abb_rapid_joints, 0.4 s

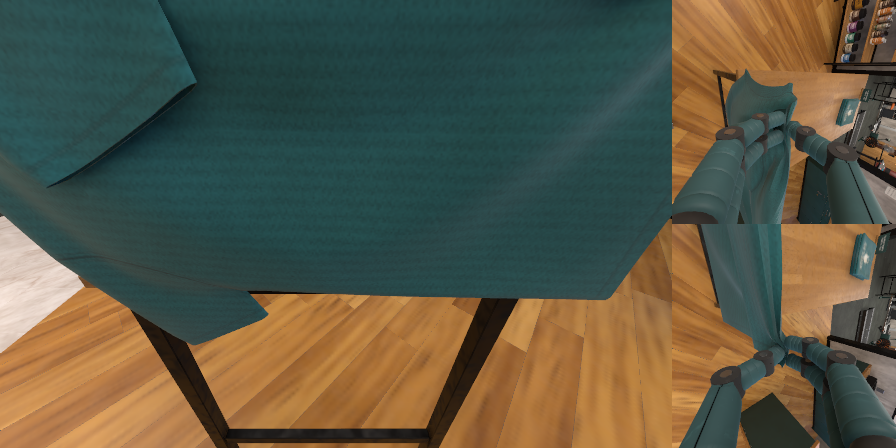R joints 95 102 -43 134 98 -86 61, 381 -287 397, 62 1 -78, 78 -1 62, 0, tips 0 -8 145, 12 9 147, -12 8 147. L joints 114 109 -68 131 -81 81 50, 388 331 403, 61 1 -79, 79 0 61, 0, tips 0 10 146, 12 -7 147, -12 -7 146. Torso joints 483. Base. Head 0 30. Camera 199 0 243, 87 0 -50, 0 -100 0
T_ROB_R: MoveAbsJ [94.5,102.1,-43.3,134.4,97.9,-85.9,61.3], vmax, fine, tool0;
T_ROB_R: g_MoveTo 0.0;
T_ROB_R: Set_thumb [0.0,-7.9,144.8];
T_ROB_R: Set_index [11.5,8.7,146.5];
T_ROB_R: Set_middle [-11.5,8.0,147.1];
T_ROB_L: MoveAbsJ [114.2,109.3,-68.3,130.6,-81.0,81.4,50.2], vmax, fine, tool0;
T_ROB_L: g_MoveTo 0.2;
T_ROB_L: Set_thumb [0.0,10.3,146.4];
T_ROB_L: Set_index [11.5,-6.7,147.2];
T_ROB_L: Set_middle [-11.5,-7.2,146.4];
Set_torso [482.8];
Set_base [0.0,0.0,0.0];
Set_head [0.1,30.1];

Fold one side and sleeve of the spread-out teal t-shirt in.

T_ROB_R: MoveAbsJ [90.0,100.5,-46.1,135.0,96.1,-84.1,61.7], vmax, fine, tool0;
T_ROB_R: Set_thumb [0.0,13.3,133.0];
T_ROB_R: Set_index [11.5,-8.4,138.2];
T_ROB_R: Set_middle [-11.5,-10.0,138.3];
T_ROB_L: MoveAbsJ [109.4,107.9,-70.8,131.2,-82.1,79.2,50.7], vmax, fine, tool0;
T_ROB_L: g_MoveTo 0.0;
T_ROB_L: Set_thumb [0.0,-15.3,132.5];
T_ROB_L: Set_index [11.5,12.4,137.4];
T_ROB_L: Set_middle [-11.5,9.3,138.7];
Set_base [0.2,0.0,0.0];
Set_head [0.2,30.1];
